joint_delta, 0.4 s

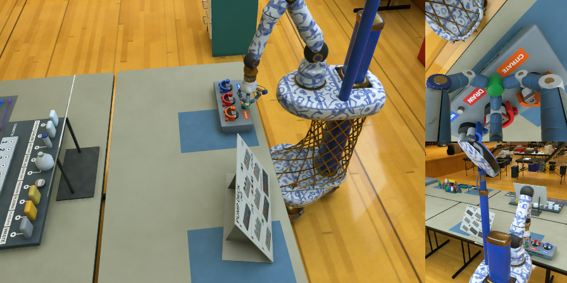R joints 7 24 16 136 -12 20 4, 383 51 896, 3 4 -100, 97 25 4, 22, tips 0 -21 132, 16 9 132, -16 9 132. Torso joints 579. Base. Camera 707 1480 2166, -7 -68 -73, -99 12 -1

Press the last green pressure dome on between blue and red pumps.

R662502471469529531404485t500511494i485491489m515492489 B500500500
